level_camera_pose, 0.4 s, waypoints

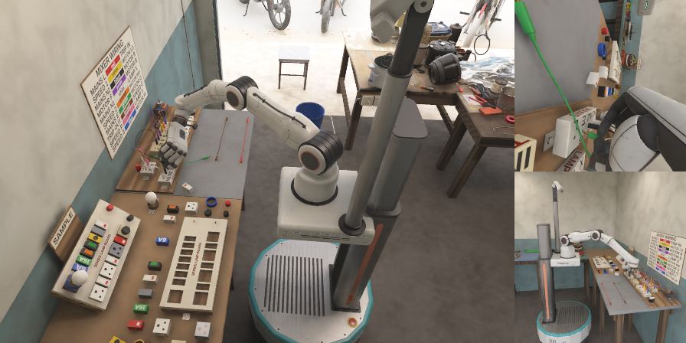R -424 1062 1103, -69 60 -40, 51 0 -86, 0, tips 24 53 155, 26 77 157, 9 64 89, -15 61 79, -31 59 72. Base. Camera 1132, 0 71 71, 100 0 0
R394766526431560460551500414000t500500500i500500500m500500500r500500500l500500500 B500500500

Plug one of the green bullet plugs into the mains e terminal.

Rt501511495i502490494l501500500
